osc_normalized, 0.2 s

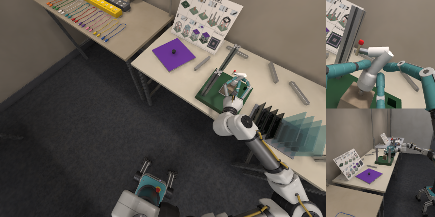R 866 -210 1030, 99 -10 -11, -11 -99 -10, 18, tips 0 -26 199, 10 6 200, -8 5 198. Base. Head 24 69. Camera 373 16 1557, 33 15 -93, 40 -92 -1

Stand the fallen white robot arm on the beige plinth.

[-0.002, 0.007, -0.033, 0.000, 0.000, 0.000, 0.96, 0.000, 0.000, 0.000, 0.000, 0.000, 0.000, 0.000, 0.000, 0.000, 0.000, 0.000, 0.000, 0.000, 0.000]
